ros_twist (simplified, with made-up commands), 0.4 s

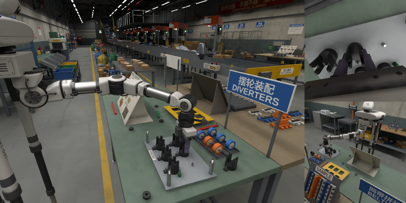R 856 -257 48, 0 -1 -100, -1 -100 1, 35. Base. Camera 513 -833 534, 29 89 -36, 95 -31 -1

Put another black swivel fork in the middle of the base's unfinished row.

twist: {linear: {x: 0.000, y: 0.000, z: -0.002}, angular: {x: 0.00, y: 0.00, z: 0.00}}
gripper: {position: 0.047}
cmd_vel: {linear: {x: 0.000, y: 0.000}, angular: {z: 0.000}}
